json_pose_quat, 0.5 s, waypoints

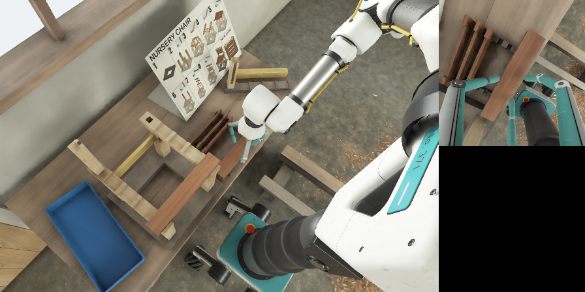R 291 -205 47, 0 0 -100, -100 1 0, 67, tips 0 -39 199, 35 20 200, -34 20 200. Base. Camera 176 205 966, 18 -36 -92, -79 -60 8
{"arm": {"position": [0.291, -0.205, 0.047], "rotation": [0.000, 0.702, -0.712, -0.001], "gripper": 0.067, "thumb": [0.000, -0.039, 0.199], "index": [0.035, 0.020, 0.200], "middle": [-0.034, 0.020, 0.200]}, "base": [0.000, 0.000, 0.000]}

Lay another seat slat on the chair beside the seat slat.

{"arm": {"position": [0.292, -0.205, 0.028], "thumb": [0.000, -0.040, 0.199]}}
